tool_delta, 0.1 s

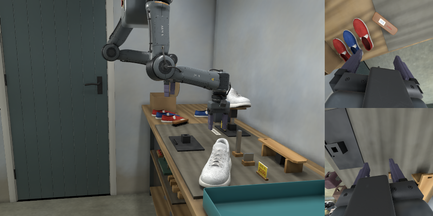R 268 354 1263, 0 100 0, 98 0 20, 58. L 50 264 1686, 0 100 0, -37 0 -93, 94. Base. Camera 463, 0 21 98, 100 -2 0

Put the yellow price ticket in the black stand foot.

R501500500500500500500 L499499500500500500500 B501459487
